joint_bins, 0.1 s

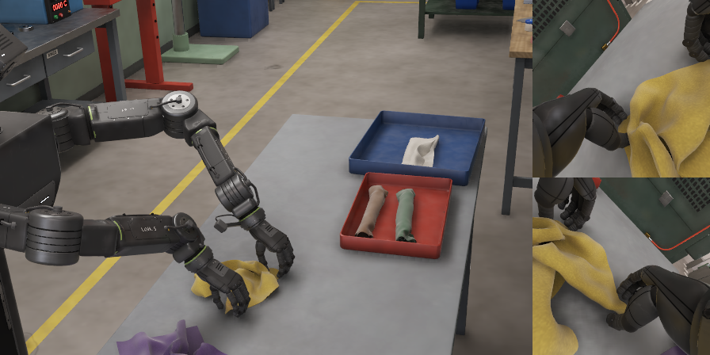R joints 93 14 -114 87 52 -60 91, 592 -1 832, 3 0 -100, 100 0 3, 34, tips 13 17 104, 18 64 105, 3 63 105, -11 63 103, -23 65 92. L joints 93 35 -115 84 62 -40 57, 639 153 833, 1 0 -100, -98 20 -1, 23, tips 12 -22 105, 17 -58 105, 3 -57 105, -11 -58 102, -23 -60 92. Torso joints 657. Base. Camera 1126 -1219 1757, -30 85 -43, 95 31 -5

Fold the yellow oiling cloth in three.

128 128 128 128 128 128 128 72 128 133 127 128 126 128 128 127 128 128 128 128 128 128 128 128 128 128 127 128 128 128 80 128 125 128 128 128 128 128 128 128 128 129 128 128 130 128 128 128 128 128
